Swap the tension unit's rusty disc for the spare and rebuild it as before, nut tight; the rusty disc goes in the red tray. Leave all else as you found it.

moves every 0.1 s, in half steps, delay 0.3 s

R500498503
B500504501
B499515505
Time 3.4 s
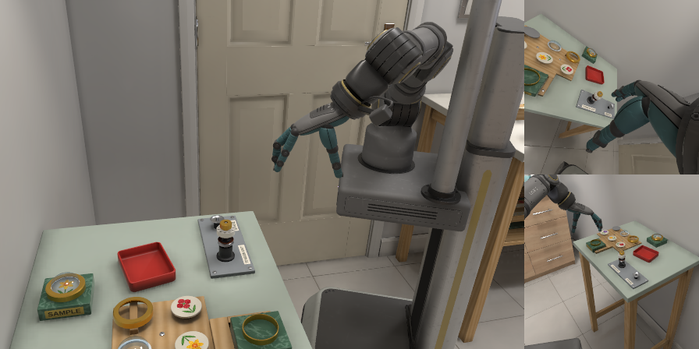C527 R518589424500600500402500518081t513490603i518589604m503590605e578555492

B498531510
R498502497 B497546515
B496557518
B495563520
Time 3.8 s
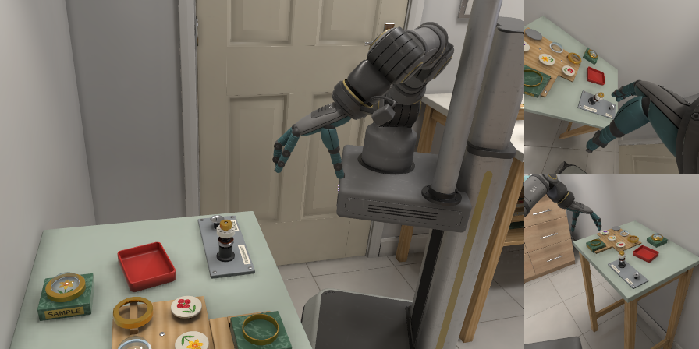C527 R518588421500600500401500517081t513490603i518589604m503590605e578555490

B495564521
B495561520
B496553517
B497541513
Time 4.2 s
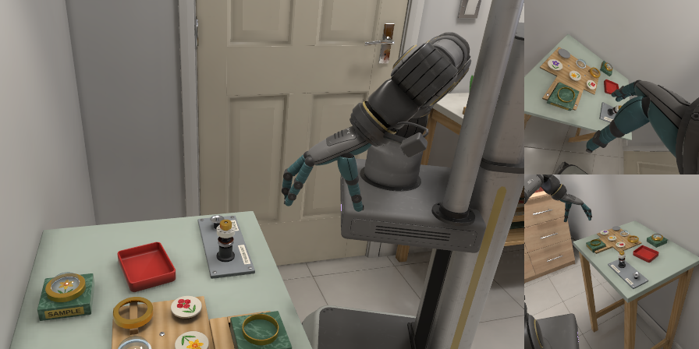C527 R522589394500600500401500512081t513490603i518589604m503590605e578555469

B498526509
hold
hold
hold
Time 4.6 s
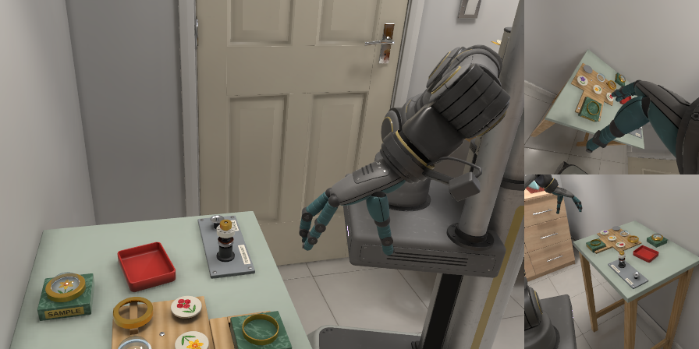C527 R527589371500600500400500507081t513490603i518589604m503590605e579555447

hold
hold
hold
hold
